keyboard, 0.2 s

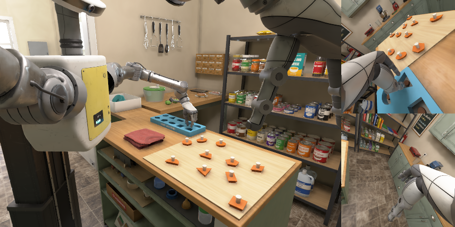R 166 79 243, 0 100 0, 100 0 -1, 104, tips 9 -10 133, 25 112 135, 7 113 135, -11 113 131. L 127 447 1253, 4 100 -4, -60 5 80, 12, tips 15 -30 134, 16 -69 136, 7 -47 75, -11 -44 67. Base. Camera 515, 0 28 96, 100 0 0

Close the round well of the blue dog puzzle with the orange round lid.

L> r18 w1 x1 middle 0 0 1 ring 0 0 1
